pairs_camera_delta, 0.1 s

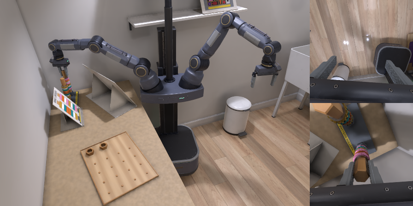R -677 -216 1643, 6 82 57, -99 0 10, 29. L 636 -110 1299, 5 82 57, -100 9 -4, 110. Base. Camera 1730, -5 -82 -57

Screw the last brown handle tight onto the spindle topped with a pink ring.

R: position x=+0 y=+1 z=+0 rotation rx=+1.9 ry=+22.0 rz=+15.6 grip=-29 | L: position x=+0 y=+0 z=+0 | base forward=+0 left=+0 turn_left=+0.0
